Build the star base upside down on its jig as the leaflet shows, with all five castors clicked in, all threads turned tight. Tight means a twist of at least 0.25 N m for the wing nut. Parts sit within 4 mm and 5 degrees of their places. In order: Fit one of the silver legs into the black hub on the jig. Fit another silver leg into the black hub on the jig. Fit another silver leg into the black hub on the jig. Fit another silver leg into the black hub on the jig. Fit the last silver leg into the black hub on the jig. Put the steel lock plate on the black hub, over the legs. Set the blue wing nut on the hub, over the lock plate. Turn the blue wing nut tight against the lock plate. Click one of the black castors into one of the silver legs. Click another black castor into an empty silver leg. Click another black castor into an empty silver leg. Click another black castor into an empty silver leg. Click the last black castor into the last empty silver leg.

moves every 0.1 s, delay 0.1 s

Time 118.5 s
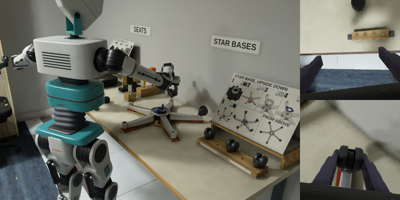C521 R543650680519584551593500464047e518594571 L379634667513592538563522426128e297584633

R500511500
R500514500
R500513500
R500513500
R499517499
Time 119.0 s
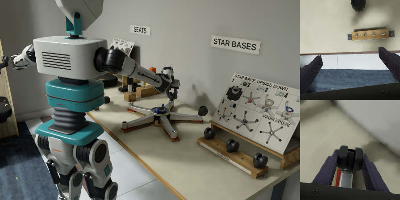C521 R543656680520584551593500464047e516596572 L379634667513592538563522426128e297584633

R500524499
R500526499
R500525499
hold
hold
R500513499
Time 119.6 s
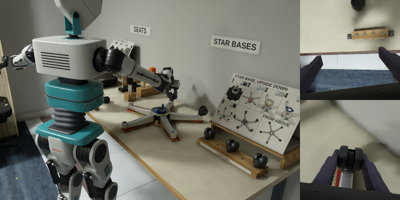C521 R543656680520583552593500464047e516596572 L379633666514591538563522426128e297584633

R500503499499500501515
R500501499
hold
hold
R500499500
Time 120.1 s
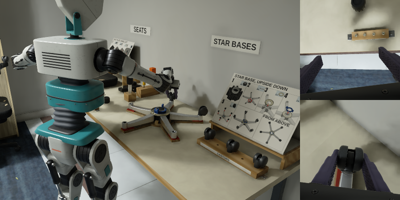C521 R543656680520584551593500464060e516597571 L379634667513592538563521426128e297584633

R500499500
R499497500
R500486500
R500473499
R498466496
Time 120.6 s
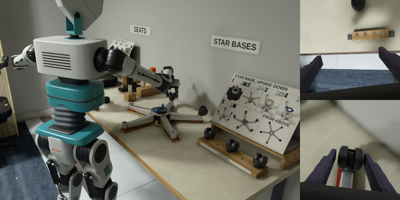C521 R543654680519584551593500464062e517595571 L379634667513592538563522426128e297584633

R495466491499500500500
R488473476496500500500e511497483
R481481462494501500500
R477488454493501500500
R476491451493501500500
